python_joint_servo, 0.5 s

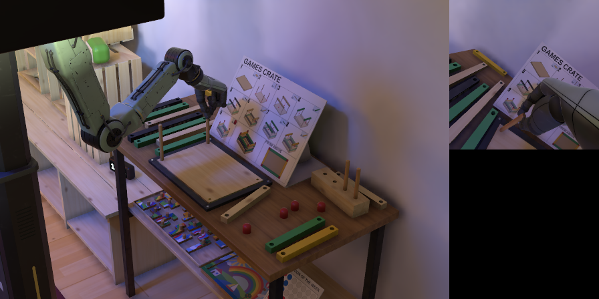R joints -13 11 105 -9 -80 13, 632 116 138, 0 0 -100, 100 -2 0, 0, tips 12 46 149, 26 66 150, 8 54 85, -14 51 75. Torso joints 745. Base. Camera -604 -1616 1289, 51 68 -52, 80 -60 0
arm.servo_j([-0.230, 0.194, 1.827, -0.155, -1.389, 0.225])
arm.gripper.move(0.000)
arm.move_thumb(0.012, 0.046, 0.149)
arm.move_index(0.026, 0.066, 0.150)
arm.move_middle(0.008, 0.054, 0.085)
arm.move_ring(-0.014, 0.051, 0.075)
torso.move(0.745)
base.move(0.000, 0.000, 0.000)

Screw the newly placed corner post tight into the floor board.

arm.servo_j([-0.232, 0.195, 1.828, -0.155, -1.391, 0.226])
arm.move_thumb(0.006, 0.044, 0.149)
arm.move_index(0.034, 0.067, 0.150)
arm.move_middle(0.008, 0.053, 0.085)
arm.move_ring(-0.013, 0.051, 0.074)
base.move(0.000, 0.000, 0.001)
